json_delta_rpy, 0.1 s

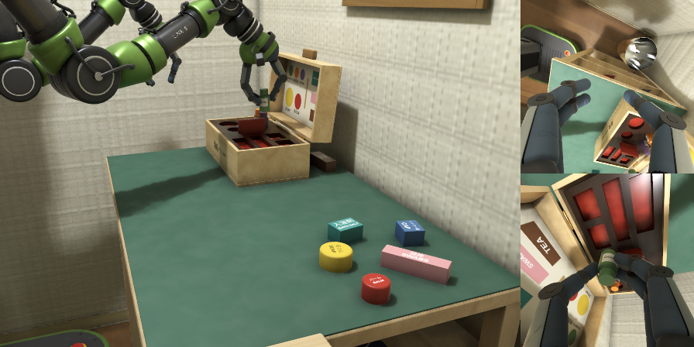R 663 5 178, 17 13 -98, -96 24 -13, 18, tips 0 -19 145, 12 17 147, -12 15 147. L 458 282 192, 0 0 -100, 96 29 0, 45, tips 0 32 145, 12 -31 146, -12 -31 146. Base. Camera 263 -1071 397, 32 88 -34, 94 -34 0

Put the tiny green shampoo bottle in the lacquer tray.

{"right": {"position": {"x": 0.8, "y": 13.4, "z": 0.0}, "rotation": {"roll": 0.3, "pitch": 0.2, "yaw": 0.7}, "grip": 0.03, "thumb": {"thumb_x": 0.0, "thumb_y": -0.6, "thumb_z": 1.5}, "index": {"index_x": 0.0, "index_y": -1.3, "index_z": -0.7}}, "left": {"position": {"x": 0.0, "y": 0.3, "z": -0.1}}}
